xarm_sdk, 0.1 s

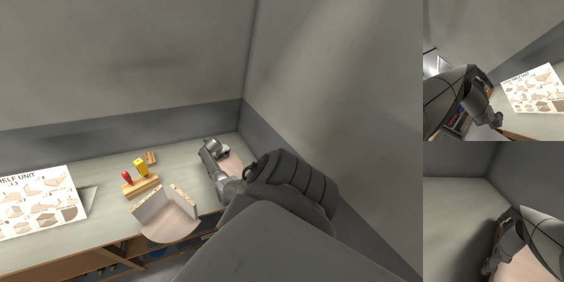R 469 -692 16, 4 -2 -100, -28 -96 1, 74, tips 9 -11 133, 16 112 134, 7 47 81, -11 44 72. L 692 253 467, 42 13 -90, -91 9 -41, 42, tips 12 -11 131, 16 -91 132, 7 -47 80, -11 -44 71. Base. Head -53 42. Camera 106 -68 817, 44 -60 -67, -80 -60 0
right.set_servo_cartesian([469.1, -691.5, 16.2, 179.6, -2.6, -16.3])
right.set_gripper_position(606)
right.move_thumb(8.7, -10.6, 132.9)
right.move_index(16.1, 112.0, 133.8)
right.move_middle(6.9, 47.2, 80.6)
right.move_ring(-10.6, 43.6, 71.6)
left.set_servo_cartesian([691.8, 253.2, 467.1, -155.3, 9.1, -91.5])
left.set_gripper_position(345)
left.move_thumb(12.3, -10.7, 130.9)
left.move_index(16.2, -91.0, 131.9)
left.move_middle(6.8, -46.9, 80.2)
left.move_ring(-10.8, -43.6, 71.1)
base.move(0.0, 0.0, 0.0)
head.move(-53.3, 42.1)

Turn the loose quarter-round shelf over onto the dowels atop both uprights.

right.set_servo_cartesian([435.4, -693.4, 15.9, 180.0, -2.1, -22.6])
right.set_gripper_position(597)
right.move_thumb(9.1, -10.4, 133.0)
right.move_index(16.1, 109.0, 134.8)
right.move_middle(7.0, 47.2, 80.5)
right.move_ring(-10.6, 43.6, 71.5)
left.set_servo_cartesian([691.7, 253.4, 467.1, -155.3, 9.1, -91.5])
left.set_gripper_position(346)
left.move_thumb(12.1, -10.6, 130.9)
left.move_index(15.7, -91.1, 131.5)
left.move_middle(6.8, -47.4, 79.9)
left.move_ring(-10.8, -43.5, 70.7)
